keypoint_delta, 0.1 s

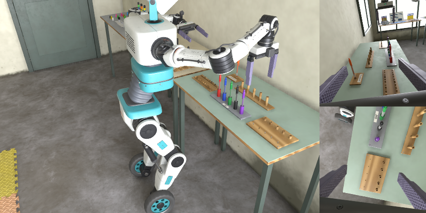R 438 632 1201, 0 100 0, 87 0 49, 128. L 224 648 1840, 51 24 -83, -85 0 -52, 128. Base. Camera 890, -2 54 84, 100 4 0

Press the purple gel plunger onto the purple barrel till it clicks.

done
